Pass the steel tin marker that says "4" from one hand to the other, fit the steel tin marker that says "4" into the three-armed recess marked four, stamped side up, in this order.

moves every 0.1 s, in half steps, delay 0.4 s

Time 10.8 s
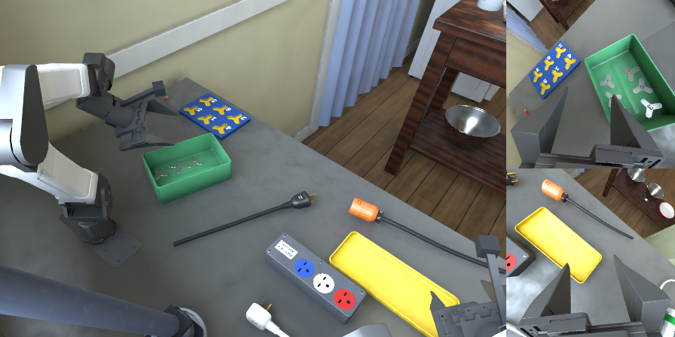C546 R585636316519575563595468509075 L455637415559573534492548412075

hold
R501496507497494497500 L490498507506500506500
R502492517494486494495 L474496522515498513500
R505482534491472484500 L447494537526496528500
R506470552488458476496 L417492549536496543500
R504462571487446469500 L393490552540496556500
R502464584487440466496 L377490548535494563500
R493470592485438464500 L366488536528494567500
R486474599487436463496 L359484526522492570500
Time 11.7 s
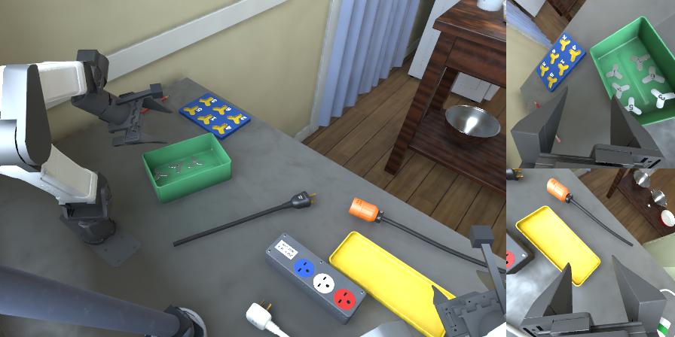C546 R585635319517577562592465518070 L451638418553575540489553416075

R476478603490436463500 L358476513515492568500
R469484604490438463496 L366472504507492562500
R458490606490438463500 L387472497503492552500
R449492612492436463496 L417478494500494538500
R439496610495436463500 L449484493499496523500
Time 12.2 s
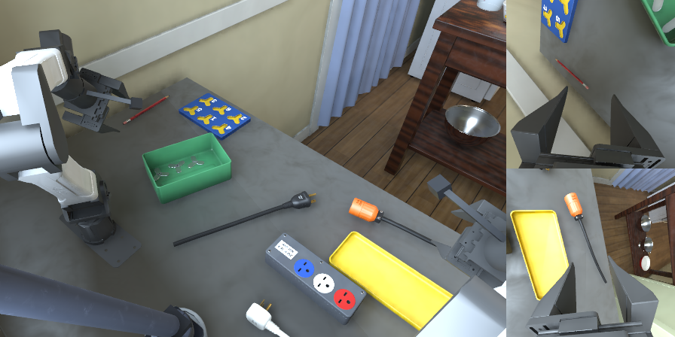C546 R584626342508579561554445564058 L418636427506578562458558430075

R428500610497438465496
R418504605497440465500
R411508601500440465497
R403512592501442466500
R396514585502446468497
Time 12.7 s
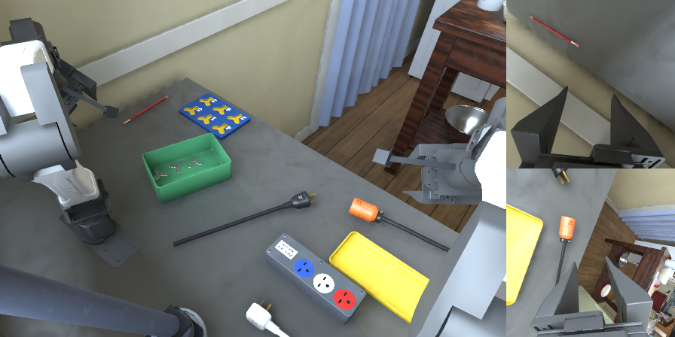C546 R572624368502580560496440580046 L398632426478575562445543428075

R389516578502448468500
R384518569504448469497
R378520560505450470500
R375522555504452472497
R371524548506452472500
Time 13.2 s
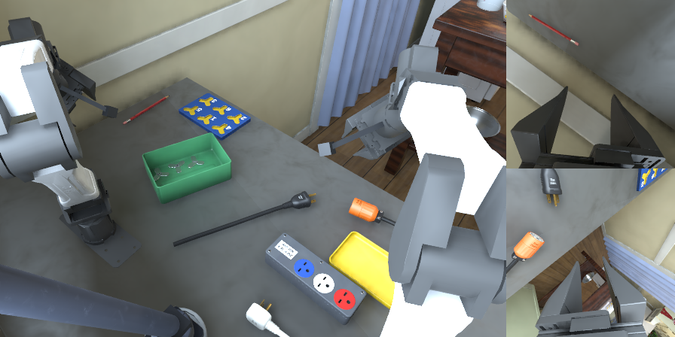C546 R549625391496579561444448564040 L398632426478575562445542428075

R370526540508452473497
R368528529508454473500
R364528525508456473497
R362528515509456475500
R364528505509458475497
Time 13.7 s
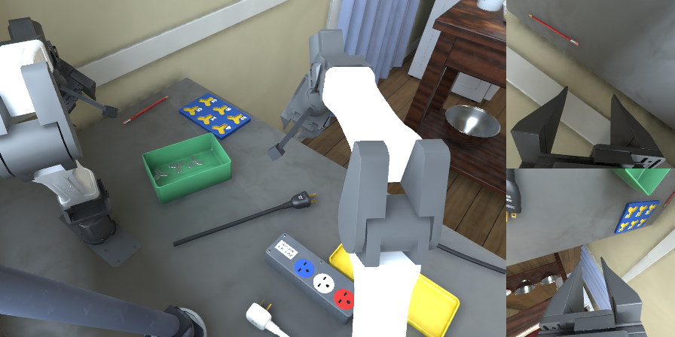C546 R520629405489577563413462531031 L398632426478575562445543428075

R367530496511458476500
R364532491511460476500
R367532482512462478500
R375530478512464478497
R399526478510470482500
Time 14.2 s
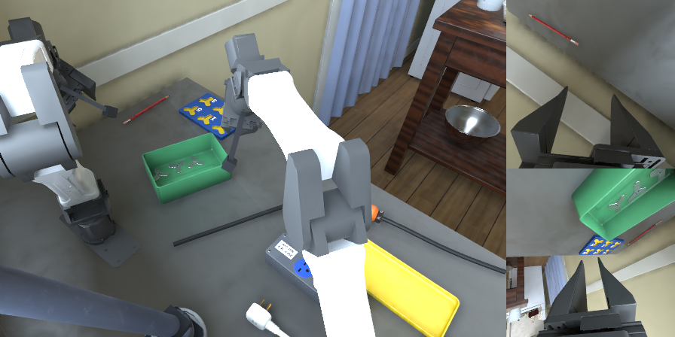C546 R491633409483575564402479498025 L398632426478575562445543428075

R425522482507478487500
R452518485503486492500
R476512495
R493510498500498497500
hold
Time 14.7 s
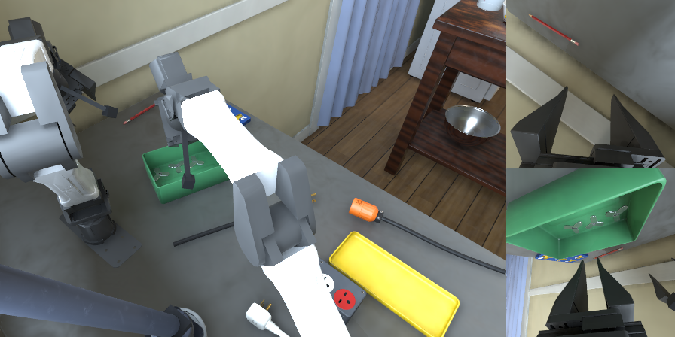C546 R460638404475571565406498466022 L398632426478575562445543428075

hold
hold
hold
R506502506503502500500
R510502513503504503500
